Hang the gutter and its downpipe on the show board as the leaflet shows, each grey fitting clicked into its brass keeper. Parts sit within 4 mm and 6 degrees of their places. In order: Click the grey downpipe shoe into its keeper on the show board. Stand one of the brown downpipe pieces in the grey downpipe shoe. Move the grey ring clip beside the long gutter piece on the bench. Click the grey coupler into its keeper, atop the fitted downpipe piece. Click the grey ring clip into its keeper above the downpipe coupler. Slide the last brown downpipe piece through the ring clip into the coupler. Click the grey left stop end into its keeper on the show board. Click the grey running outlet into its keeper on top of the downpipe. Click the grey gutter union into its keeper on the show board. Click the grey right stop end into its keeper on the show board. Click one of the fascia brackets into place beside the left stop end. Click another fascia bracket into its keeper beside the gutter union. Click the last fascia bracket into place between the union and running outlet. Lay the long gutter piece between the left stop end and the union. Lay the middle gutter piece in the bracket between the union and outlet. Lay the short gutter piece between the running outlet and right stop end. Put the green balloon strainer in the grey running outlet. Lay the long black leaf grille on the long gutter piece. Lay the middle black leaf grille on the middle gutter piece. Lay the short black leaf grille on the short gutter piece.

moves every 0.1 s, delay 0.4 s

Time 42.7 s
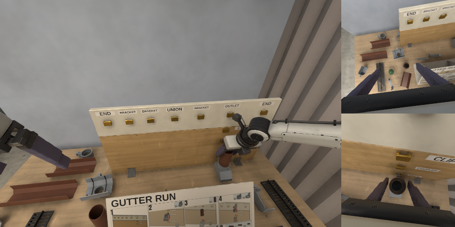C533 R565632361493590542599501513068e616541282 L422570298496594534599500511128e368518226

R503466483499494498500
R504459478497488496500
R505458473495479494500
R506460471493471492500e511486482
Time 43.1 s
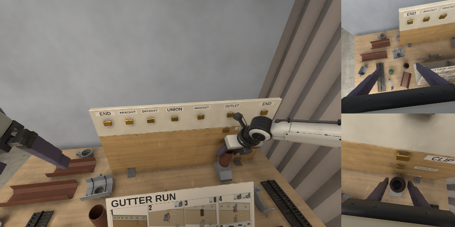C533 R565628360493590542599501513068e617540281 L422570298496594534599500511128e368518226

R506465473492466491500e508488486
R506471475492463492500e505492490
R506475477493462494500e505494490
R506477479494462496500
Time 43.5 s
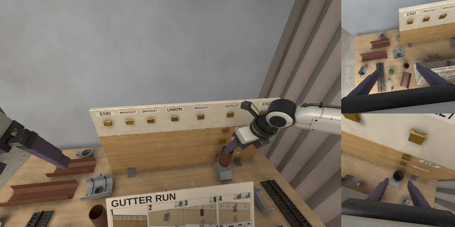C533 R567611349491593536593495536068e624535273 L422570298496594534599500511128e368518226

R506480480494463497500
R505483481495463498500
R504486484496466500500
R504488486497471501500
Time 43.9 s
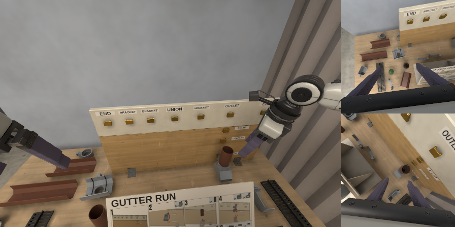C533 R570598339485597520559492581068e627531267 L422570298496594534599500511128e368518226

R504491489498476501500
R503493491498481501500e499497501
R502496494499487501500e499497501
R501498497500493501500e500497499
